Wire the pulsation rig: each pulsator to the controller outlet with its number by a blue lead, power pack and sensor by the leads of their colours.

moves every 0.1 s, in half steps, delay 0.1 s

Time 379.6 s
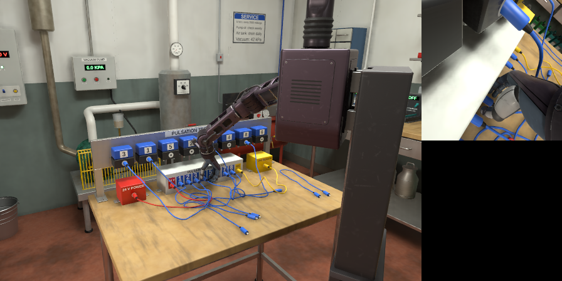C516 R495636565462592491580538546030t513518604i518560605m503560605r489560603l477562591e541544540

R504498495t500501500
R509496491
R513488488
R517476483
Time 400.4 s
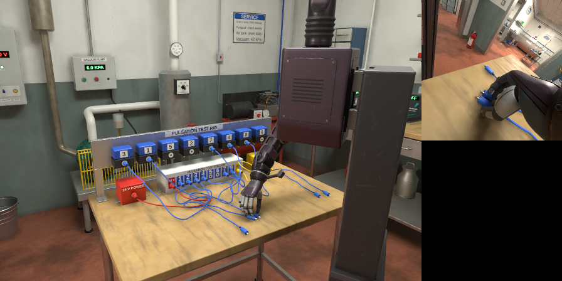C516 R540642503506598481432490427026t513519604i518558604m504557603r489560602l477561592e585548547

Ri499505502m500508504
R501518502i499506502m499509505
R500512500
R500500500m499509504
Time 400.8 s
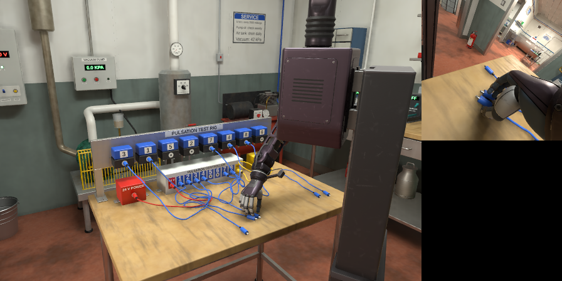C516 R540642503506598481432490427028t513519604i518560606m503558605r489560602l477561592e585548547

R502484503
R510466510i500499499
R520454518502500499500i500496499m500498499
R525464521m501494497
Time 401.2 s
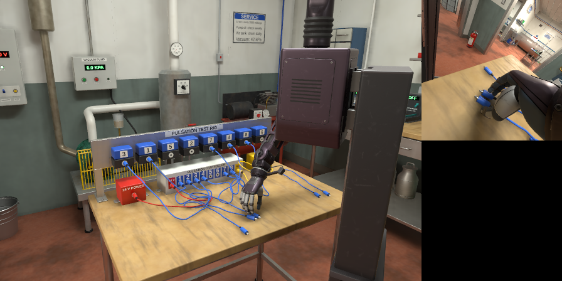C516 R541637505507598483432492427033t513519604i517563606m503566608r489560602l477561592e587542549

R522482521501500502500
R510500510m500497499
R502512499
R495514494m500499500
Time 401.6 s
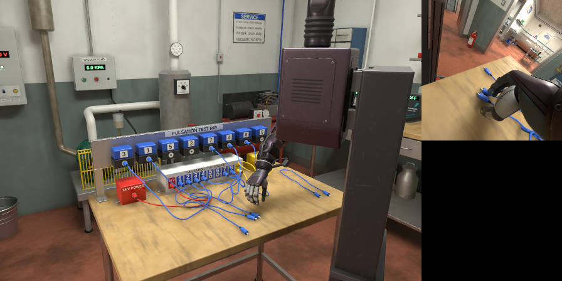C516 R545635508506598483432492427029t513519604i517560606m503560606r489560602l477561592e591540549

R495508496502502499500
R498504497
R499500496500500500500
hold
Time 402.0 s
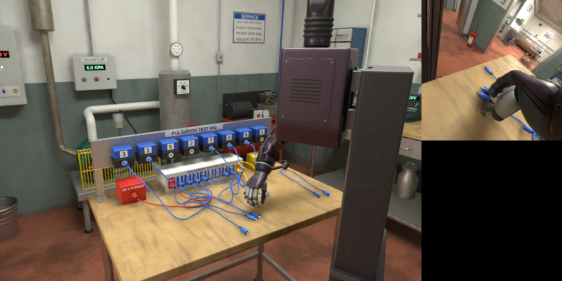C516 R545636508506598484431492428029t513519604i517560606m503560605r489560602l477561592e590541549

R499500498
Ri501498500r500499500l500499500
R499498498500496500500t500506499i500495499m500498499
R497496500500492500500t500502501i500498500m500498500
R491492501502478499500t500508499i500495499m500497500
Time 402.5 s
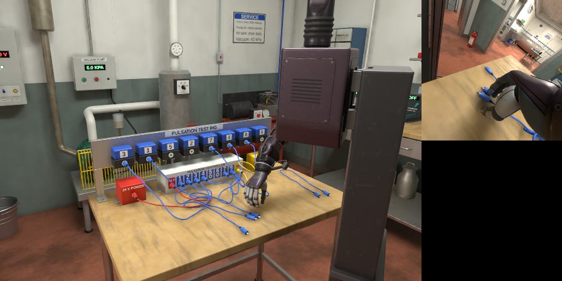C516 R545636508507598483433492426023t513522604i517557605m503558605r489559602l477561592e590541549

R487486502503464500500t500499500i500501500m500500501
R484482505502450503500i500502500
R480478507502438503500m500501500
R479474508503430500500
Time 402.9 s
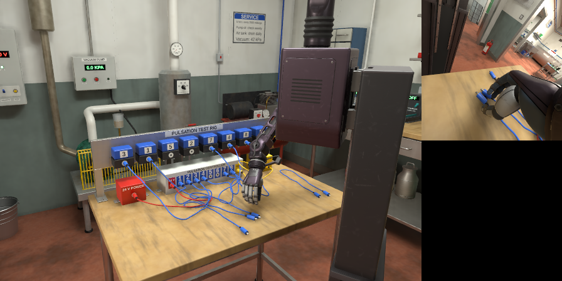C516 R542632509510599488463492407024t513521604i517558605m503558606r489559602l477561592e581539551

R477474506503428500500e429488504
R477476506502428503500e430486502
R479476508501428504500
R480480507500428503500
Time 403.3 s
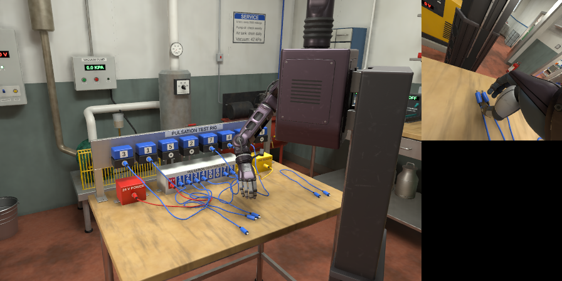C516 R537627512512599495515494401025t513521604i517558605m503558605r489559602l477561592e567537551

R480486507501430502500
R480494507502430503500
R479498505501428504500
R480502507500428503500
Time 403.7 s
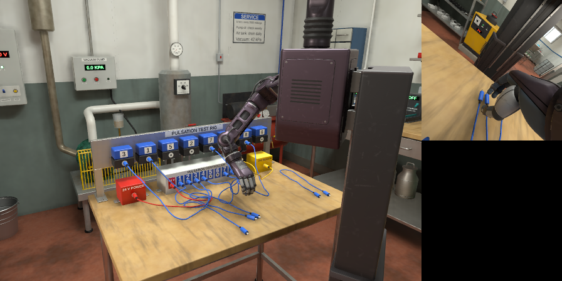C516 R533625514510599502563495423025t513521604i517558605m503558605r489559602l477561592e553536548

R480502507500430503500
R482504506498430504500
R482506506497432502500
R485512506498442501500
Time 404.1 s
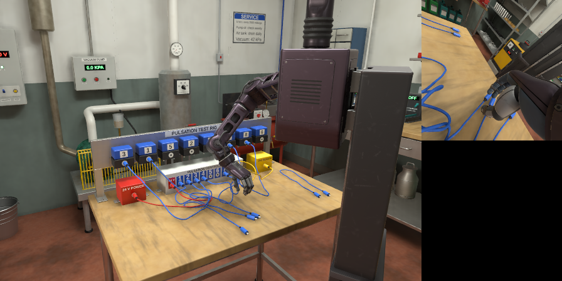C516 R529626516506600504593496464025t513521604i517558605m503558605r489559602l477561592e542537543

R488520504498456501500
R493524500500472500500e477510482
R497524500501484502500e482510486
R499518498
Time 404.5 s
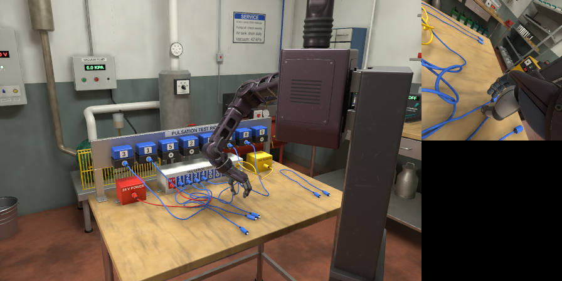C516 R527632517504600505599496488025t513521604i517558605m503558605r489559602l477561592e537539539

R500510497
R500504497
hold
hold
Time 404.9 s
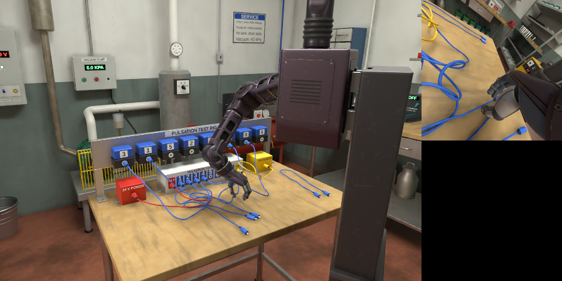C516 R527633517504600505599496488025t513521604i517558605m503558605r489559602l477561592e536540538

R506500495
R513500493
R527502490
R538504487
R539508486
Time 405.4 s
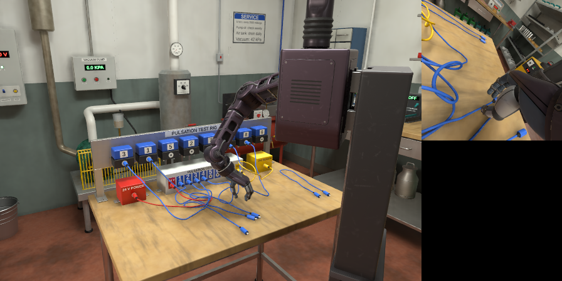C516 R531633515504600505599497488025t513521604i517558605m503558605r489559602l477561592e539540540

R533514488
R519520492
R506524495
R500520497
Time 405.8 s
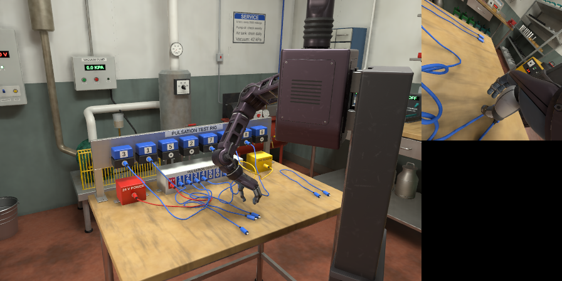C516 R536637514504600505599496488025t513521604i517558605m503558605r489559602l477561592e540543539

R500512497
hold
hold
hold
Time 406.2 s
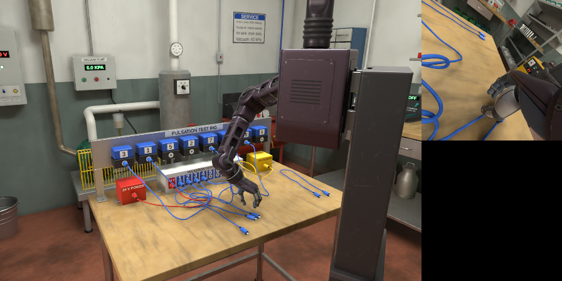C516 R536639514504600505599496488025t513521604i517558605m503558605r489559602l477561592e540545539

Rt500503501i500495500m500495500r500496500l500495500
hold
Rt500504500i500495500m500495500r500495500l500495500
Rt500505500i500495500m500494500r500495500l500495500
Rt500505500i500495500m500495500r500495500l500495500
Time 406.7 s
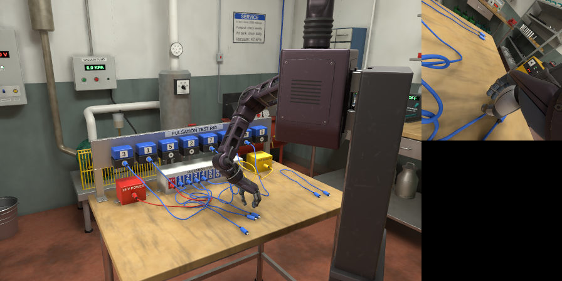C516 R536639514504600505599496488016t513524605i517553605m503553605r489554602l477555592e540545539

Rt500504500i500495500m500494500r500495500l500495500
Rt499505500i500495500m500494500r500495500l500495500
Rt499505500i500495500m500494500r500495500l500495500
Rt500505500i500494500m500495500r500495500l500495500
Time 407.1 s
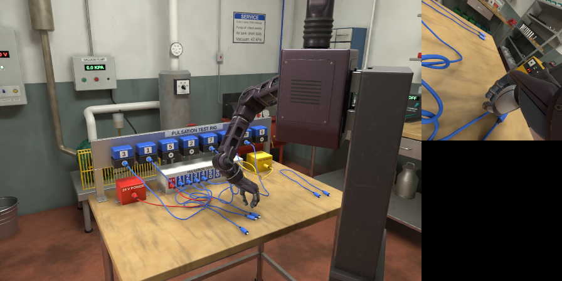C516 R536639514504600505599496488004t513530605i517547606m503545606r489548602l477549592e540545539

Rt500506500r500495500l500496500
Rt500503499i500498499m500498499
Rt501508497i500495498m500498498
R500500500t501506498i500496499m500499499
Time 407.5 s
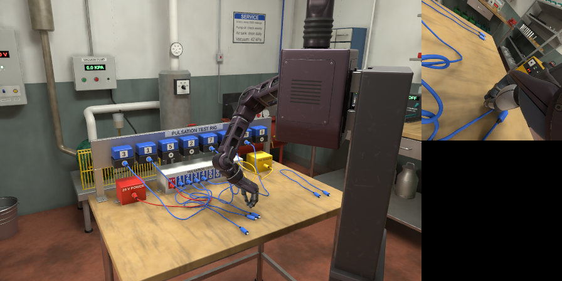C516 R536639514504600505599496488000t512534605i518542605m503542605r489542602l477544592e540545539

R497500502
R494498509
R489498518
R481500528
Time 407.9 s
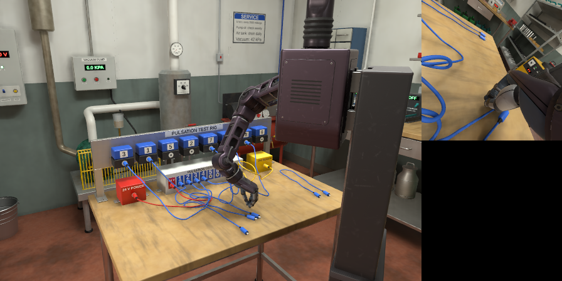C516 R535639515504600505599496488000t512535605i518542605m503541605r489542602l477544592e540544539

R477500536t501505499
R475500540t501504499i500498500
R477498539
R481498528
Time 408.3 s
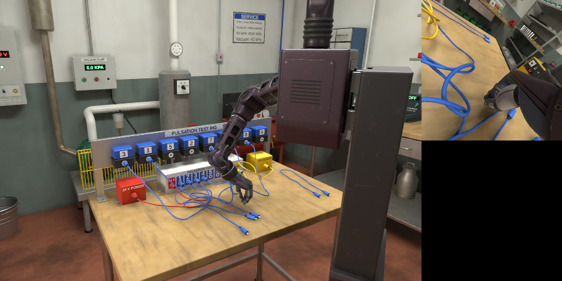C516 R530639525504600505599496488000t512535605i518542606m503541605r489542602l477544592e540544539

R487500517t500504498
R493500507i499497499
Rt501505499i499496499
Rt501505499
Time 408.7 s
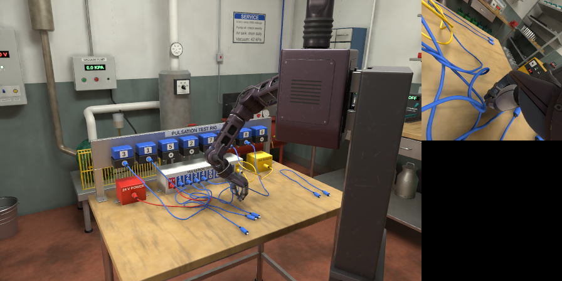C516 R528639527504600505599496488000t512535604i518543606m503542605r489542602l477544592e539544539

hold
Rt501504499i500497499
Rt501503499i500498499r500501500
Rt500496500i500505501m500506501r500506501l499506501
Rt500486500i500515501m500514501r500516501l499513501
Rt500481500i501521501m500516500r500518500l500520500
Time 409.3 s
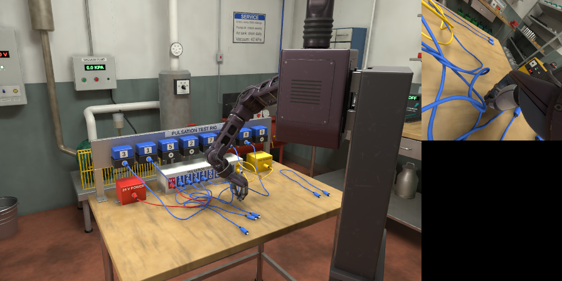C516 R528639527504600505599496488004t512530605i518546607m503547606r489549603l476550593e540544539

Rt501485500i500518499m500515500r500512499
Rm500510500r500509499
Rt500496500i499504499m500506500
Rr500503500
